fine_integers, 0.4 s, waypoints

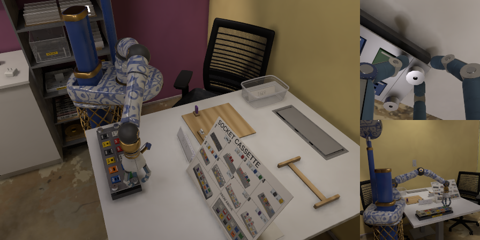R 219 -577 65, 0 0 -100, 54 -84 0, 37, tips 0 -26 147, 22 13 147, -24 13 147. Base. Camera 487 -1254 962, -10 76 -64, 99 11 -2
21947,-57690,6491,30126,8780,-51,3669,0,-2616,14718,2152,1290,14679,-2438,1335,14721,0,0,0

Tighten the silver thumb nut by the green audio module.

21414,-57879,6545,23010,21432,-55,3419,0,-2546,14695,2133,1294,14685,-2074,1294,14656,-18,-7,-20
